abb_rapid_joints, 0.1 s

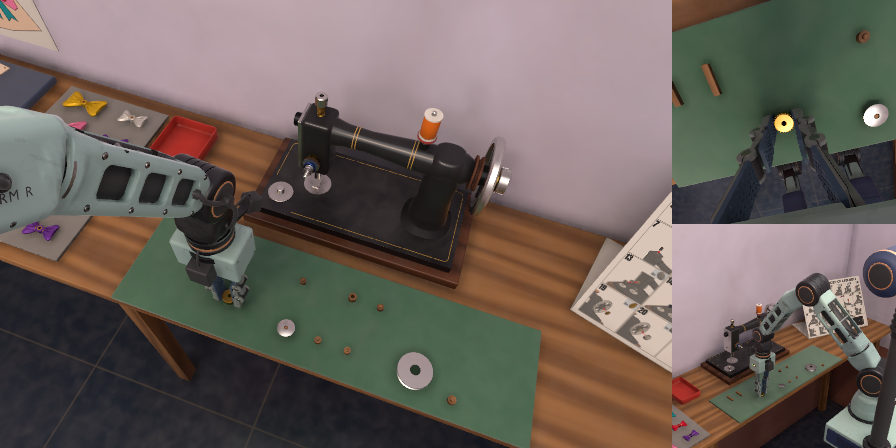R joints -15 40 -12 105 14 36 -5, 511 45 31, 0 0 -100, -1 -100 0, 24. Torso joints 379. Base. Camera 244 -183 750, 53 12 -84, 31 -95 6
MoveAbsJ [-14.7,40.4,-12.1,105.4,13.7,35.9,-4.9], vmax, fine, tool0;
g_MoveTo 23.6;
Set_torso [378.7];
Set_base [0.0,0.0,0.0];

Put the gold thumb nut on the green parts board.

MoveAbsJ [-14.6,40.6,-12.0,105.4,13.7,35.7,-5.0], vmax, fine, tool0;
g_MoveTo 37.8;
Set_base [0.1,0.0,0.0];
